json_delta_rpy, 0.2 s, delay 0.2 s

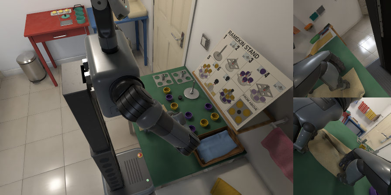R 343 39 17, 1 1 -100, -1 100 1, 20, tips 17 32 123, 26 70 125, 6 66 125, -14 66 121. L 186 45 17, 0 0 -100, 0 100 0, 34, tips 16 -15 125, 25 -65 124, 6 -65 125, -14 -66 121. Base. Camera 4 -607 1148, 18 61 -77, 95 -30 -1

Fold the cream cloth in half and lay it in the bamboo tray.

{"right": {"position": {"x": 0.2, "y": -13.7, "z": -0.1}, "grip": 0.20, "thumb": {"thumb_x": 0.0, "thumb_y": -1.0, "thumb_z": 0.1}, "index": {"index_x": -0.1, "index_y": -1.6, "index_z": -0.1}}, "left": {"position": {"x": -0.5, "y": -14.1, "z": 0.1}, "grip": 0.25, "thumb": {"thumb_x": 0.4, "thumb_y": -6.3, "thumb_z": -1.0}}}
